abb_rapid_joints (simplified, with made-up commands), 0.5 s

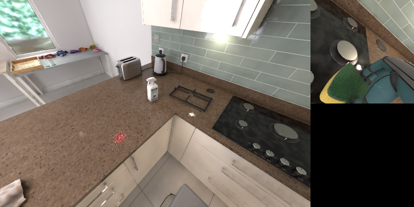R joints 46 44 19 60 -14 41 2, 577 -335 110, 0 0 -100, 86 -50 0, 34, tips 12 11 105, 18 57 106, 3 57 106. Torso joints 552. Base. Head 44 43. Camera -1 217 619, 53 51 -68, 70 -72 0
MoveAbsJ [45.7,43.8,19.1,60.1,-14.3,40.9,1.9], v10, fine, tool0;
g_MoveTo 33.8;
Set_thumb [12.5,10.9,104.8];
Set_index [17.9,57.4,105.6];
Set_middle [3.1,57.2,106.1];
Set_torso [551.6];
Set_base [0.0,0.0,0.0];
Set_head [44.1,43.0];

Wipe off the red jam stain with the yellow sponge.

MoveAbsJ [45.7,44.0,19.1,59.9,-14.3,41.0,1.9], v200, fine, tool0;
g_MoveTo 18.8;
Set_thumb [12.7,20.6,104.0];
Set_index [17.8,52.5,104.5];
Set_middle [3.2,52.9,104.8];
Set_base [-58.0,78.5,-0.4];
